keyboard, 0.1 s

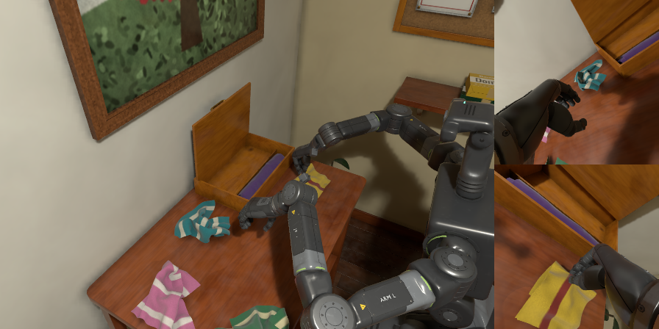R 221 929 1130, 7 100 -5, -84 8 54, 0, tips 15 37 126, 20 51 126, 4 51 126, -13 47 122, -28 49 109. L 34 821 746, -8 100 4, 88 9 -47, 37, tips 15 -21 124, 21 -73 125, 4 -73 125, -13 -73 122, -27 -75 109. Camera 982, 0 62 78, 100 0 0

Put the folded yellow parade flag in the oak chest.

R> a1 r9 w2 i1 L> x1
